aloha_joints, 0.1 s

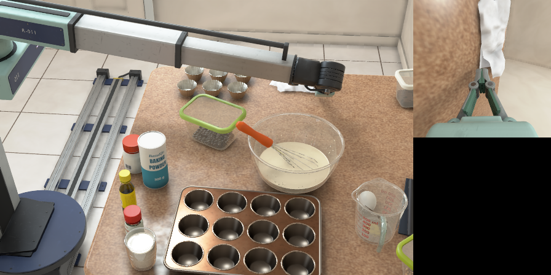R joints 7 85 289 289 46 -94 -10, 1068 42 938, -4 73 -69, -4 68 73, 0. Torso joints 690. Base. Camera 933 -1505 1988, -11 77 -63, 99 12 -3
[0.120, 1.488, 0.289, 0.289, 0.803, -1.638, -0.178, 0.00, 0.690, 0.000, 0.000, 0.000]

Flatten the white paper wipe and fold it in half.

[0.122, 1.465, 0.291, 0.291, 0.860, -1.635, -0.196, 0.00, 0.690, 0.000, 0.000, 0.000]
